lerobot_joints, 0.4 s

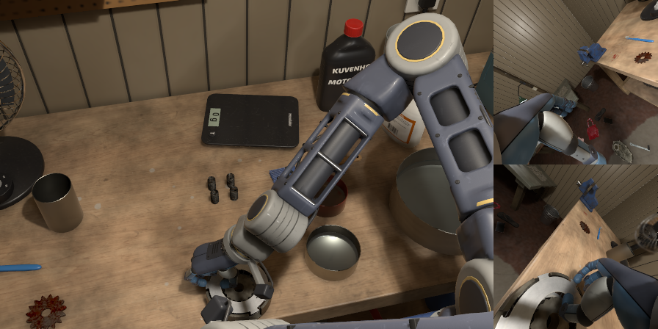R joints 100 75 59 133 37 -42 -102, 518 -399 27, -2 0 -100, 95 -30 -2, 13, tips 15 21 91, 16 56 92, 5 37 53, -9 36 47. L joints -35 16 -1 118 -55 24 81, 630 -101 274, 0 0 -100, -100 0 0, 81, tips 13 10 103, 18 -89 104, 3 -89 105, -11 -90 102. Torso joints 661. Camera 557 51 857, -14 -64 -75, -98 21 0
{"right_j1.pos": 99.9, "right_j2.pos": 75.2, "right_j3.pos": 59.4, "right_j4.pos": 133.0, "right_j5.pos": 37.1, "right_j6.pos": -41.6, "right_j7.pos": -101.8, "right_grip.pos": 16, "right_thumb_x.pos": 14.6, "right_thumb_y.pos": 20.8, "right_thumb_z.pos": 91.3, "right_index_x.pos": 15.6, "right_index_y.pos": 55.8, "right_index_z.pos": 91.6, "right_middle_x.pos": 5.4, "right_middle_y.pos": 37.5, "right_middle_z.pos": 53.1, "right_ring_x.pos": -8.7, "right_ring_y.pos": 35.8, "right_ring_z.pos": 46.7, "left_j1.pos": -35.0, "left_j2.pos": 16.2, "left_j3.pos": -0.6, "left_j4.pos": 117.5, "left_j5.pos": -55.0, "left_j6.pos": 24.3, "left_j7.pos": 81.3, "left_grip.pos": 100, "left_thumb_x.pos": 12.6, "left_thumb_y.pos": 10.3, "left_thumb_z.pos": 103.3, "left_index_x.pos": 17.8, "left_index_y.pos": -89.0, "left_index_z.pos": 104.3, "left_middle_x.pos": 3.4, "left_middle_y.pos": -89.5, "left_middle_z.pos": 105.3, "left_ring_x.pos": -10.6, "left_ring_y.pos": -90.1, "left_ring_z.pos": 102.1, "t1.pos": 661.0}

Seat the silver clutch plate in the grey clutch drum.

{"right_j1.pos": 99.9, "right_j2.pos": 75.4, "right_j3.pos": 59.2, "right_j4.pos": 133.0, "right_j5.pos": 36.8, "right_j6.pos": -41.6, "right_j7.pos": -101.7, "right_grip.pos": 0, "right_thumb_x.pos": 15.0, "right_thumb_y.pos": 29.1, "right_thumb_z.pos": 87.8, "right_index_x.pos": 16.1, "right_index_y.pos": 47.6, "right_index_z.pos": 87.8, "right_middle_x.pos": 5.4, "right_middle_y.pos": 37.0, "right_middle_z.pos": 53.7, "right_ring_x.pos": -8.7, "right_ring_y.pos": 35.4, "right_ring_z.pos": 47.4, "left_j1.pos": -35.0, "left_j2.pos": 16.2, "left_j3.pos": -0.6, "left_j4.pos": 117.5, "left_j5.pos": -55.0, "left_j6.pos": 24.3, "left_j7.pos": 81.3, "left_grip.pos": 100, "left_thumb_x.pos": 12.6, "left_thumb_y.pos": 10.3, "left_thumb_z.pos": 103.3, "left_index_x.pos": 17.8, "left_index_y.pos": -89.0, "left_index_z.pos": 104.3, "left_middle_x.pos": 3.4, "left_middle_y.pos": -89.5, "left_middle_z.pos": 105.3, "left_ring_x.pos": -10.6, "left_ring_y.pos": -90.1, "left_ring_z.pos": 102.1, "t1.pos": 661.0}
